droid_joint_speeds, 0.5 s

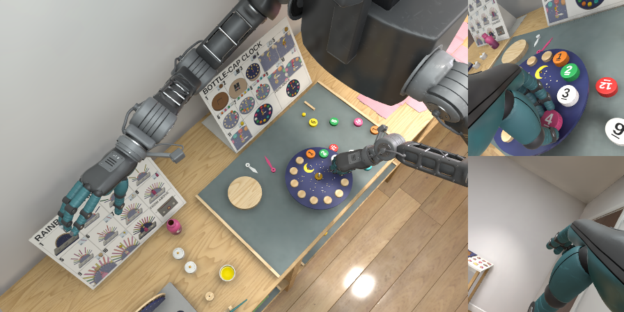R joints 57 12 -30 92 5 -57 32, 747 -83 649, 72 16 -67, 67 6 74, 96, tips 15 -12 123, 21 106 124, 4 106 125, -13 107 122. L joints -17 54 -74 121 -40 -41 60, 90 105 59, 1 0 -100, -72 70 0, 23, tips 15 -26 124, 24 -65 125, 6 -64 125, -10 -43 56. Torso joints 560. Base. Camera 677 313 1439, -24 -34 -91, -71 70 -8

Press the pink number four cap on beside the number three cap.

[0.00, 0.00, 0.00, 0.00, 0.00, 0.00, 0.00, 0.00, 0.000, 0.000, 0.000, 0.000, 0.000, 0.000, 0.000, 0.000, 0.000, 0.000, 0.000, 0.000, -0.02, 0.05, 0.00, 0.09, 0.02, -0.04, -0.03, 0.70, -0.008, 0.069, 0.022, 0.005, -0.035, 0.010, 0.001, -0.037, 0.014, 0.000, 0.000, 0.000, 0.001, 0.000, 0.000, 0.000]
